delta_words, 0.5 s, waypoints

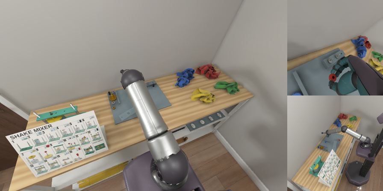R -48 742 756, 0 100 0, 69 0 73, 17, tips 16 31 124, 24 63 125, 6 62 125, -10 42 56, -22 42 51. Base. Camera 833, 0 75 66, 100 0 0

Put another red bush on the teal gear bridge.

R left 201 up 47 near 90 ccw 30 close 15t501508498i499496499m501496499r500500500l501499501
